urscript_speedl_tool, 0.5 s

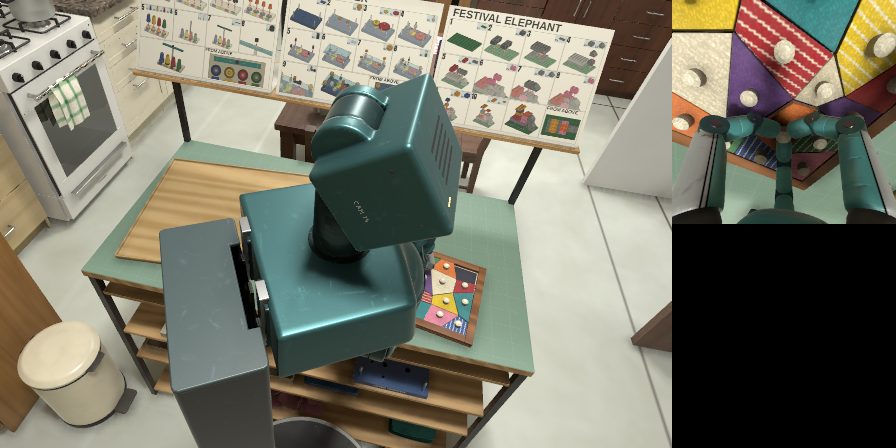R 275 941 767, 0 100 0, -95 0 33, 11, tips 0 -14 135, 11 6 136, -13 8 136. Base. Camera 965, 5 71 70, 100 -8 0

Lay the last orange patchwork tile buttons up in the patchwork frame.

speedl(in_tool([0.000, 0.000, 0.015, 0.00, 0.00, 0.00]), a=5)
rq_move(227)
set_thumb([0.000, -0.023, 0.011])
set_index([0.029, 0.015, 0.018])
set_middle([-0.033, 0.015, 0.019])
set_base([0.000, 0.000, 0.000])
